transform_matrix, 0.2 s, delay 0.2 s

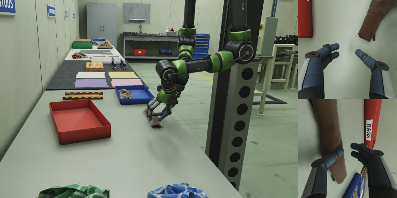R 331 1 863, 84 -1 -55, 55 0 84, 16, tips 0 -17 145, 12 16 147, -12 16 147. L 352 172 897, 38 -18 -91, -91 -24 -33, 40, tips 0 29 146, 12 -28 147, -12 -28 147. Base. Camera 637 1257 1316, -22 -93 -29, -98 21 4
right matrix: 0.006 0.549 0.836 0.331 1.000 -0.004 -0.005 0.001 0.000 0.836 -0.549 0.863; gripper: 0.016; thumb: 0.000 -0.017 0.145; index: 0.012 0.016 0.147; middle: -0.012 0.016 0.147
left matrix: 0.154 -0.912 0.379 0.352 -0.954 -0.237 -0.183 0.172 0.257 -0.334 -0.907 0.897; gripper: 0.040; thumb: 0.000 0.029 0.146; index: 0.012 -0.028 0.147; middle: -0.012 -0.028 0.147
base: 0.000 0.000 0.000

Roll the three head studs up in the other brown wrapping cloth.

right matrix: 0.006 0.547 0.837 0.319 1.000 -0.002 -0.006 0.000 -0.002 0.837 -0.547 0.860; gripper: 0.024; thumb: 0.000 -0.025 0.147
